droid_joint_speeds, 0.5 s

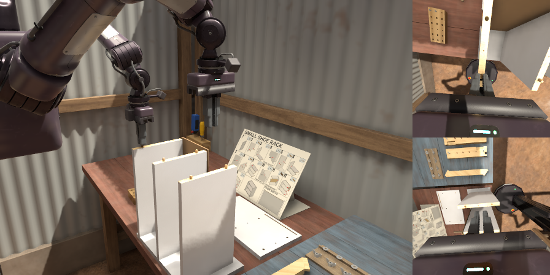R joints 150 46 -137 109 -79 35 -131, 449 -274 512, 1 0 -100, -100 -3 -1, 7. L joints 126 19 -122 118 -58 21 7, 397 55 379, 1 0 -100, 3 -100 0, 6. Torso joints 871. Base. Camera 21 -875 711, 54 78 -31, 82 -57 1

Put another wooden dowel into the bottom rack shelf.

[-0.01, -0.01, 0.00, -0.01, 0.00, 0.00, 0.00, 0.92, -0.04, -0.03, -0.04, -0.02, 0.04, -0.05, 0.00, 1.00, 0.000, 0.000, 0.000, 0.000]
